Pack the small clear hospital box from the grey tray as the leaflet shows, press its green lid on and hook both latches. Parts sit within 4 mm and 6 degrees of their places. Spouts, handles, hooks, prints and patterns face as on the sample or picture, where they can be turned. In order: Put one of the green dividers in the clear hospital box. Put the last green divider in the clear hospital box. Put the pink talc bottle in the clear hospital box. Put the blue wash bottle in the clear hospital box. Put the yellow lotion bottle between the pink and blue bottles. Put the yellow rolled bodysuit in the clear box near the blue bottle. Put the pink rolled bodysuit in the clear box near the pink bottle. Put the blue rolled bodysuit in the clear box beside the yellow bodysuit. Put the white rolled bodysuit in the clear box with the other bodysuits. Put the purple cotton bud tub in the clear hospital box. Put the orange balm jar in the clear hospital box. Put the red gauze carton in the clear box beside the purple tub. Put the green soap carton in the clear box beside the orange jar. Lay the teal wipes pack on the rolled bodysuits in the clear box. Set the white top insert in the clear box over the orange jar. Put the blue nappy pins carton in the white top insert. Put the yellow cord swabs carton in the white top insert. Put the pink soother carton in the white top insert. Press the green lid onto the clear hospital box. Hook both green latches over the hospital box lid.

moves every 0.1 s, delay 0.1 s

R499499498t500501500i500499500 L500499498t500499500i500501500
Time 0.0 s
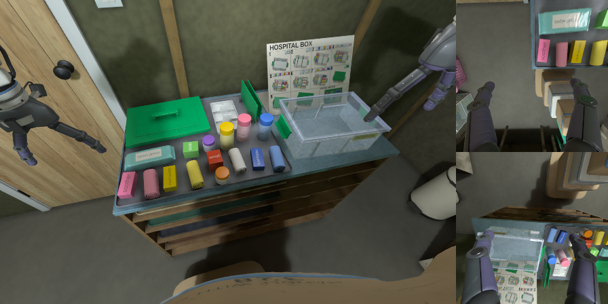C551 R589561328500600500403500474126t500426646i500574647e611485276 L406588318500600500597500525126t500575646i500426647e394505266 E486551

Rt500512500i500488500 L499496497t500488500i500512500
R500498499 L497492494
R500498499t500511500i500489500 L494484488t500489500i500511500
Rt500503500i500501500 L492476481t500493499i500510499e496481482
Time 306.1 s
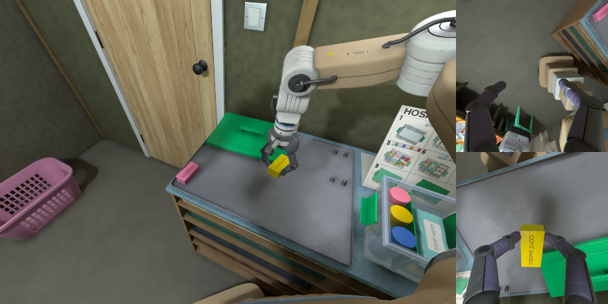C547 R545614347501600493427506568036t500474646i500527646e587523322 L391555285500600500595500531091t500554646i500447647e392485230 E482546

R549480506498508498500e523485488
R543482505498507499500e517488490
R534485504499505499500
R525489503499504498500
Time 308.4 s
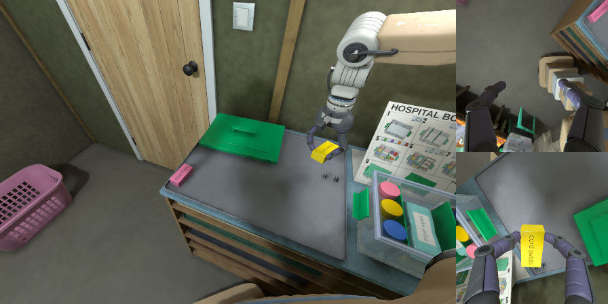C547 R572604351502599489438510578036t500474646i500527646e599518316 L391555285500600500595500531091t500554646i500447647e392485230 E482546

B507502438
B508502430
B509502427
B509501425
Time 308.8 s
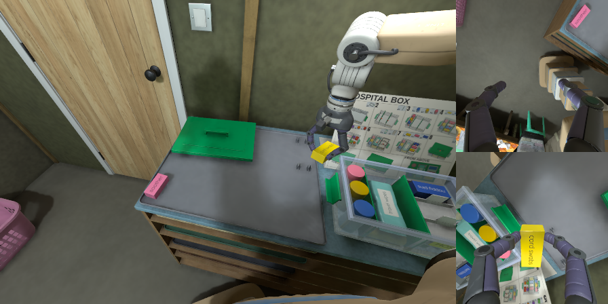C547 R573604351502599489438510578036t500474646i500527646e599518316 L391555285500600500595500531091t500554646i500447647e392485230 E482546

B509501425
B509502425
B508502430
B508501433
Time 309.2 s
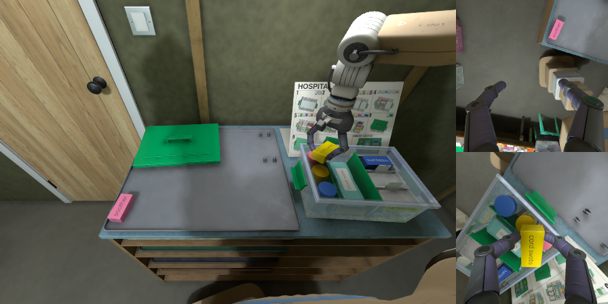C547 R572604351502599489438510578036t500474646i500527646e601518313 L391555285500600500595500531091t500554646i500447647e391485233 E482546

B507501441
B506501450
B504501461
B503501472
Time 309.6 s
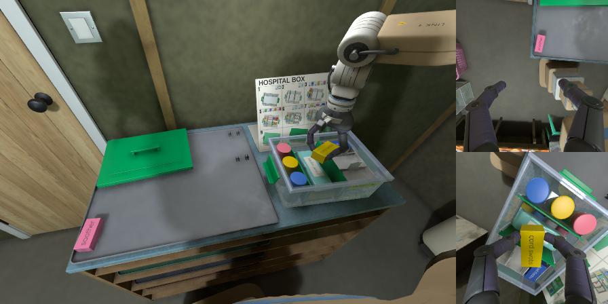C547 R572604351502599489438510578036t500474646i500527646e599518315 L391555285500600500595500531091t500554646i500447647e391485230 E482546

B502501484
hold
hold
hold
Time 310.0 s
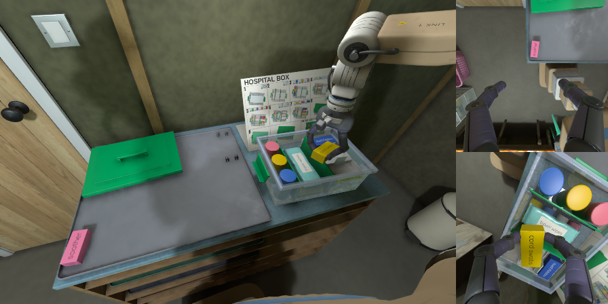C547 R572604351502599489438510578036t500474646i500527646e599518315 L391555285500600500595500531091t500554646i500447647e391485230 E482546

hold
R504499499500502500500
R509500500499505499500
R517502501498510498500
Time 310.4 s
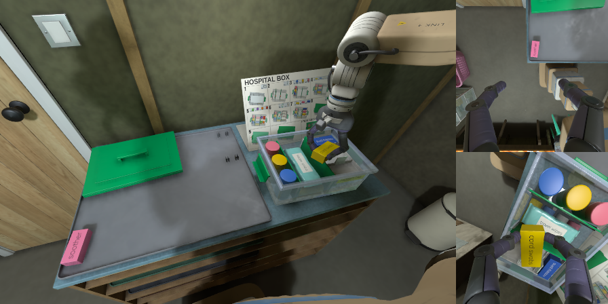C547 R574604351502599489440511579036t500474646i500527646e599518316 L391555285500600500595500531091t500554646i500447647e392485230 E482546

R525503502497515497500
R530504502496518496500
R532504502496518496500
R528503502497516496500
